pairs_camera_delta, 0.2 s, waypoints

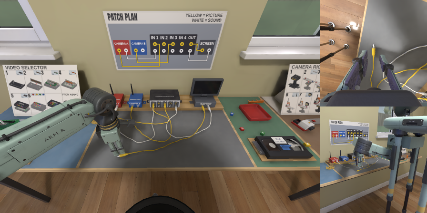R -174 170 526, 0 75 66, -27 -63 72, 32. Base. Head 0 41. Camera 551, 0 -76 -66

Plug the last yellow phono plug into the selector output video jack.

position x=+0 y=+0 z=+0 rotation rx=+0.0 ry=-0.4 rz=-0.4
